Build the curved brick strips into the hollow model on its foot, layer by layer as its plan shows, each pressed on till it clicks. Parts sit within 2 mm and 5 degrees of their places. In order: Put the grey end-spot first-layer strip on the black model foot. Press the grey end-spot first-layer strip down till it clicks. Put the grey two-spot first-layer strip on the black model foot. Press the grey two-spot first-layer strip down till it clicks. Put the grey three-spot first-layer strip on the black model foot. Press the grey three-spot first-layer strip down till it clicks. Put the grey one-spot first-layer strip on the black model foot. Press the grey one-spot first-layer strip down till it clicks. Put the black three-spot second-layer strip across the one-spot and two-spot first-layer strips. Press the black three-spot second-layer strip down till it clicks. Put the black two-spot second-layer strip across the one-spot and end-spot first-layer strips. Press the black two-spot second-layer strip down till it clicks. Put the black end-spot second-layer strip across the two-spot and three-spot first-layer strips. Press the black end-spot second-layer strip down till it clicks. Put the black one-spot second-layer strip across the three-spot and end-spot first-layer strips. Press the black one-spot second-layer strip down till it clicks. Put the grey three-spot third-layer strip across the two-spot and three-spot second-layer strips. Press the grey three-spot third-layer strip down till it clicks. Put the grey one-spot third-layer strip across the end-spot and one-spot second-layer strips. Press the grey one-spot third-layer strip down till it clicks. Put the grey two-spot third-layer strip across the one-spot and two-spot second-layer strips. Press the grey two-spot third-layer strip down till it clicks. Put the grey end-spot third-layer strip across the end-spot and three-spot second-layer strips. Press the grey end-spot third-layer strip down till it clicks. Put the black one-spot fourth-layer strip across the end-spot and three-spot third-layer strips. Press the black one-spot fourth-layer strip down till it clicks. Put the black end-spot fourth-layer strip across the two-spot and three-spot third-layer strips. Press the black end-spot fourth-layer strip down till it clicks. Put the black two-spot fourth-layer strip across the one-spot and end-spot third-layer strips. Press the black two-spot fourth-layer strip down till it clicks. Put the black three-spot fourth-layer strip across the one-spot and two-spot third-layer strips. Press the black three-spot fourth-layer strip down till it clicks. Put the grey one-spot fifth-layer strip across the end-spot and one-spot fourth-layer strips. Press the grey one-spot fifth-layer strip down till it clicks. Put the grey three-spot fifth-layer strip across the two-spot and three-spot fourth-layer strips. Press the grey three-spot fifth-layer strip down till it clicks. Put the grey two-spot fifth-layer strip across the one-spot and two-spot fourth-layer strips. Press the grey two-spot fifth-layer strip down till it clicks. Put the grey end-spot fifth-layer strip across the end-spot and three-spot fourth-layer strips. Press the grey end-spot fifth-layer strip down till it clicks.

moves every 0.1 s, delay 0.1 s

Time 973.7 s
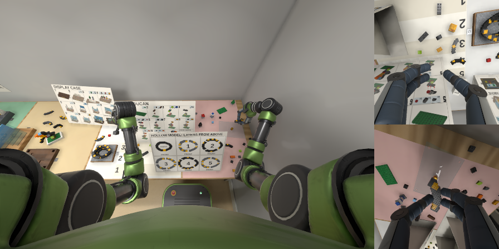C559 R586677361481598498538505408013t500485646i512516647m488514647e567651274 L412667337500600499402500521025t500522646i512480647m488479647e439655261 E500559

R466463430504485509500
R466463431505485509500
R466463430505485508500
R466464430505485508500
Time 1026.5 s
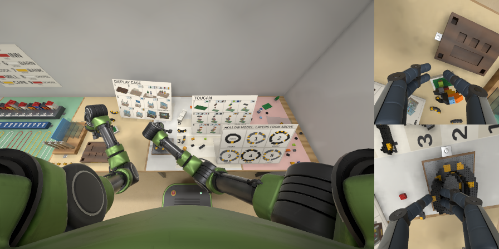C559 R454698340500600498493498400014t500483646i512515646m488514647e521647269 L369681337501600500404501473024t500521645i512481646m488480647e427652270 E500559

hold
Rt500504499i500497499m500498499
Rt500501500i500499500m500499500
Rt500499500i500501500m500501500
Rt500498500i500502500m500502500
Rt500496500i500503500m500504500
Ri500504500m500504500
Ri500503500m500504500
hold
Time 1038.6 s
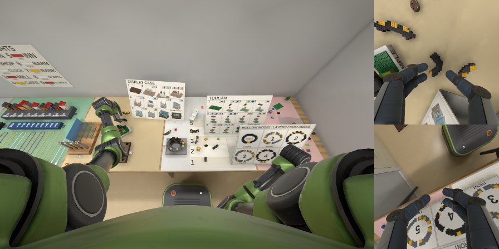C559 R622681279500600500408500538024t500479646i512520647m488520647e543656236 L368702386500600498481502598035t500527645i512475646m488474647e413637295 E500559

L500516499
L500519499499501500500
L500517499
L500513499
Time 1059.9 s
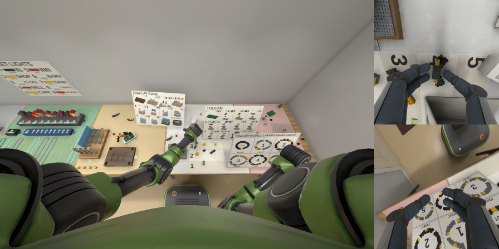C559 R622682279500600500408500538024t500479646i512520647m488520647e542656236 L511736361499600498507502600024t500521646i512480646m488480647e465648278 E500559

hold
hold
Lt500495500i500505500m500506499
hold
Lt500495500m500506500
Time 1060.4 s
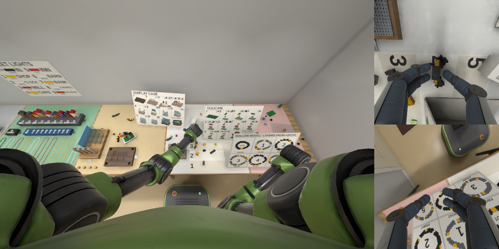C559 R622682279500600500408500538024t500479646i512520647m488520647e542656236 L511736361499600498507502600021t500520646i512482647m488482647e465647278 E500559

Lt500495500i500505500m500505500
Lt500495500i500505500m500505500
Lt500497500i500505500m500505500
Lt500497498i500501499m500502499
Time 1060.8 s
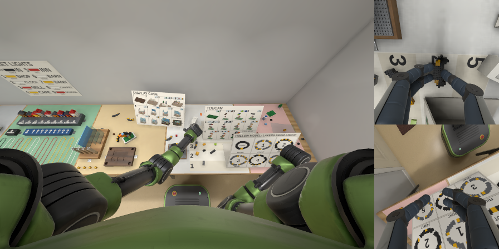C559 R622682279500600500408500538024t500479646i512520647m488520647e542656236 L511736361500600499507501600013t500517646i512486647m488487647e465647278 E500559

Lt500495497i500502498m500503498
L499502498
L499504499t500494499i500503499m500504499
L499504499t500494499i500504499
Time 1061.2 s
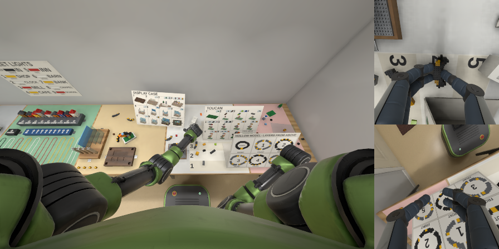C559 R622682279500600500408500538024t500479646i512520647m488520647e542656236 L511737361499600498507502600012t500516645i512486646m488487646e465647278 E500559

L499504498
hold
L499505498499500500500
hold
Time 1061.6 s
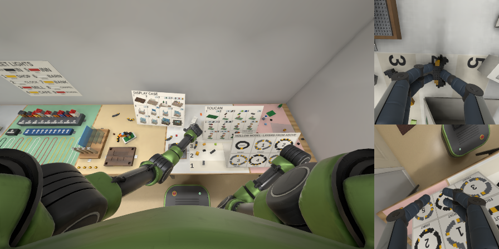C559 R622682279500600500408500538024t500479646i512520647m488520647e542656237 L512737362500600499507501600012t500515645i512486646m488487647e466647279 E500559

hold
L499492497503500498500
L499480496506498496500
L500471495509490494500
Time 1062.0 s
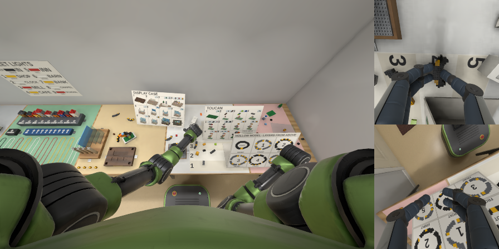C559 R622682279500600500408500538024t500479646i512520647m488520647e542656236 L511736361501600500507500600012t500515645i512486646m488487647e465647278 E500559

L501468494508479493500
L501474492506467493500
L501479492504458492500
L502484492502452492500
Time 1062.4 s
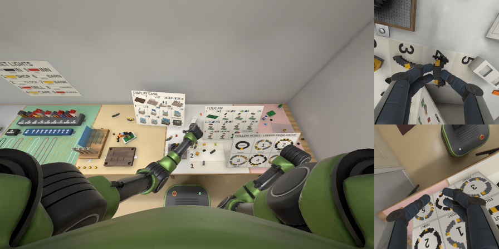C559 R622682279500600500408500538024t500479646i512520647m488520647e542656236 L512727359507599509482492598012t500515646i512486646m488487647e461651270 E500559

L503486493501450491500
L504487492500450491500
L504488491499450490500
L504488489498450489500
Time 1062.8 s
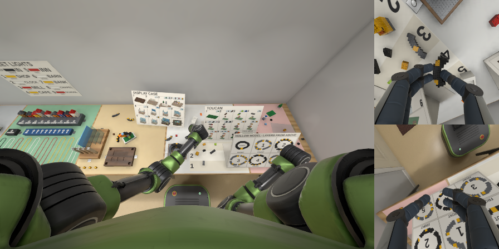C559 R622682279500600500408500538024t500479646i512520647m488520647e542656236 L513722357511598515432496573012t500515646i512486646m488487647e464651270 E500559

L504489488497450488500
L504490488497451488500
L505491488496451487500t500496499m500506498
L505493487496452487500
